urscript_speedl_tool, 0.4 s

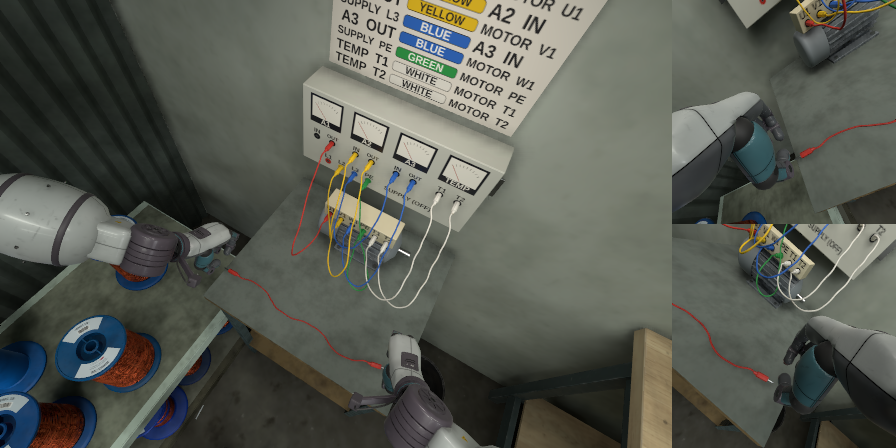R 191 811 125, 1 100 0, 29 -1 96, 7, tips 24 38 133, 27 78 135, 8 54 93. L -242 809 381, 0 100 0, -49 0 -87, 7, tips 24 -39 133, 26 -78 135, 9 -54 93. Base. Camera 879, 7 85 53, 100 -8 0

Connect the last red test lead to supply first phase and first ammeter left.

speedl(in_tool([0.054, -0.001, 0.117, 0.00, 0.02, 0.00]), a=5) # right
rq_move(240) # right
set_thumb([0.000, 0.000, 0.000]) # right
set_index([0.000, 0.000, 0.000]) # right
set_middle([0.000, 0.000, 0.000]) # right
speedl(in_tool([0.054, 0.002, 0.120, 0.00, 0.00, 0.00]), a=5) # left
rq_move(239) # left
set_thumb([0.000, 0.000, 0.000]) # left
set_index([0.000, 0.000, 0.000]) # left
set_middle([0.000, 0.000, 0.000]) # left
set_base([0.000, 0.000, 0.000])
